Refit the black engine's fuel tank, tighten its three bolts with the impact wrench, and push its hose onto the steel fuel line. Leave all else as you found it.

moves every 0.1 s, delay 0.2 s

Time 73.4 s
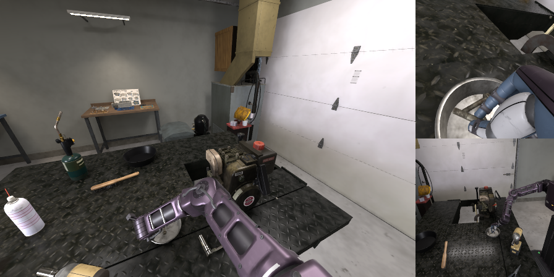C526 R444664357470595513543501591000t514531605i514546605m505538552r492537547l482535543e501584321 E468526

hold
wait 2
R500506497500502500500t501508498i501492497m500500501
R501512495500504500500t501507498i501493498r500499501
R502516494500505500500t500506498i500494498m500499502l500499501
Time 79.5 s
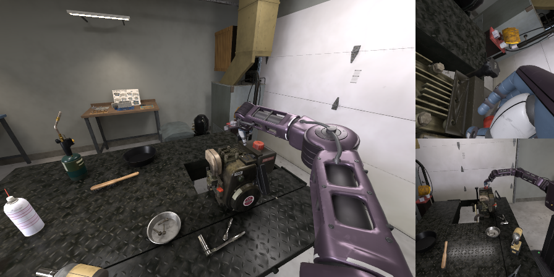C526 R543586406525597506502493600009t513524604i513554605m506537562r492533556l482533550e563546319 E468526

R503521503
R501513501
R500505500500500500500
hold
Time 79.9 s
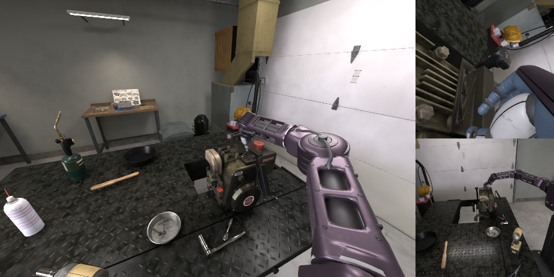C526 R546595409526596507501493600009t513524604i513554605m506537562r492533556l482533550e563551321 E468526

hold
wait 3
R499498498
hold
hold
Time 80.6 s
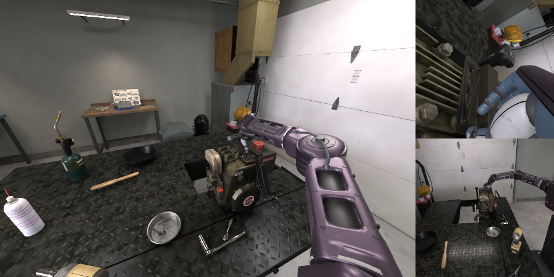C526 R546597409526596507501493600009t513524604i513554605m506537562r492533556l482533550e562552321 E468526

hold
R500500498
R501501498
R502502499
hold
R501501499
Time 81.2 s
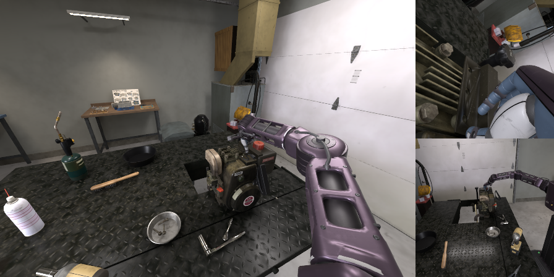C526 R546597409526596507501493600009t513524604i513554605m506537562r492533556l482533550e562552321 E468526

R501500499
hold
R502499499
hold
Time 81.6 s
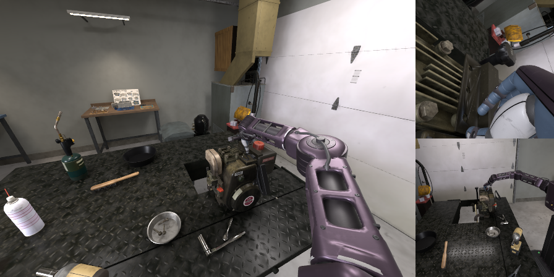C526 R547597409526596507501493600009t513524604i513553605m506537562r492533556l482533550e563552321 E468526

Ri499502500
hold
hold
Ri499502500
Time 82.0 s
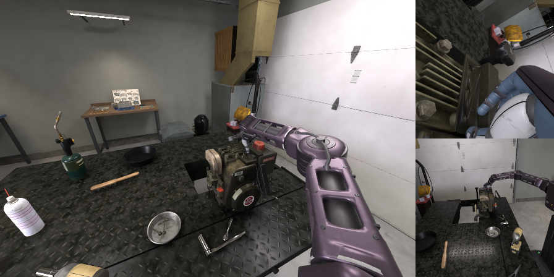C526 R548597409526596507501493600009t513524604i513553605m506537562r492533556l482533550e563552321 E468526

hold
R496494497
R492487494
R488474491500500501500
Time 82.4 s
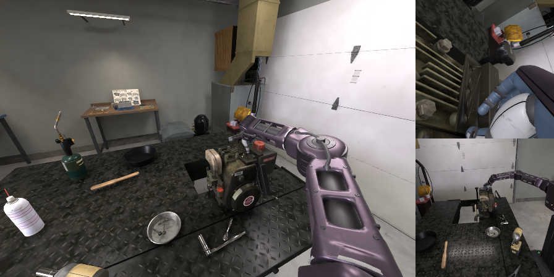C526 R547597409526596506501493600010t513524604i513554605m506537562r492533556l482533550e563552321 E468526

R485463489500502502500i500499500
R472464492500506505500
R458474497501510509500
R447485501501513512500
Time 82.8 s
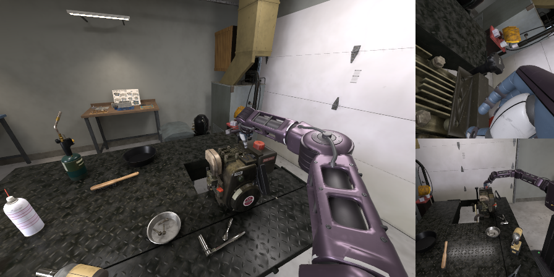C526 R543587407525597506503493600010t513524604i513555605m506537562r492533556l482533550e563549320 E468526

R443493502500515513500
R444497500499516514500
R446499498499516515500
R449501496499515515500
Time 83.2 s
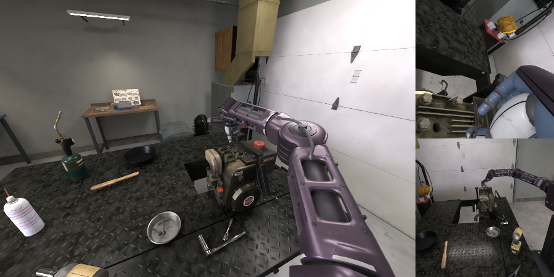C526 R523582407510599503521495598009t513524604i513554605m506537562r492533556l482533550e551545323 E468526

R452503495499515515500
R453505494499515515500
R456506493498516515500
R458508492497516515500
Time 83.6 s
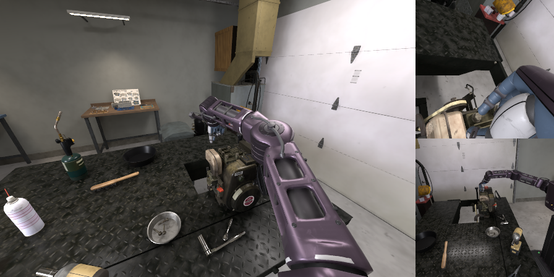C526 R503583406491600501541503591009t513524604i513554605m506537562r492533556l482533550e536545326 E468526

R461509490497515515500
R463510489497515514500
R465510489496515514500
R467511489496516514500e479503497
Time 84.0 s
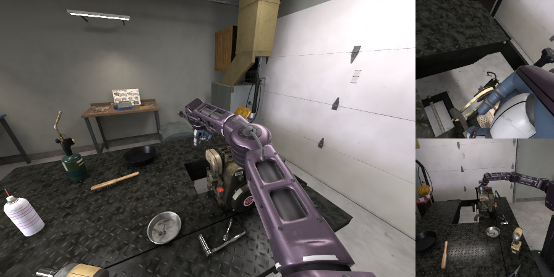C526 R487586403471596501557516580009t513524604i513554605m506537562r492533556l482533550e525547326 E468526

R468512489496516514500
R471511488496516514500
R473513487494515514500
R475513488494516513500
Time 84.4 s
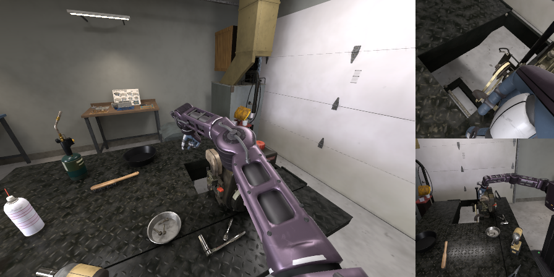C526 R473590400455589504569532565009t513524604i513554605m506537562r492533556l482533550e517549326 E468526

R475514488494516513500
R476515487494516512500
R478515487493516512500
R480516487493516512500
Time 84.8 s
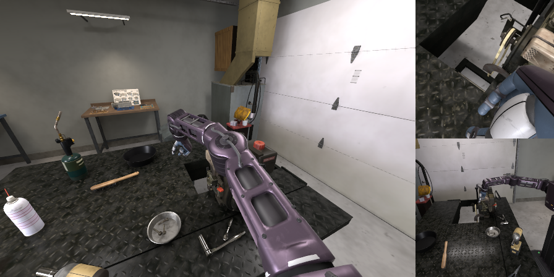C526 R463596396441580509573549547009t513524604i513554605m506537562r492533556l482533550e512552325 E468526

R482515488493516512500
R483516487493516512500
R484516488492516512500
R485517488492516511500
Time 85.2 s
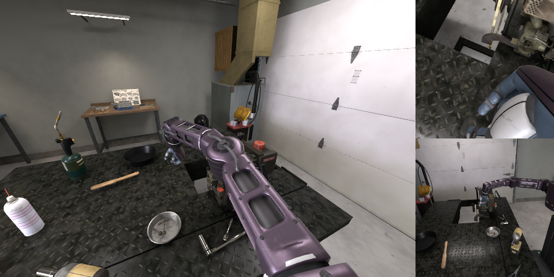C526 R454602391430570516571566523009t513524604i513554605m506537562r492533556l482533550e511556326 E468526

R486518487491516511500
R487517487491516511500
R489518487490516511500
R490518488490516510500
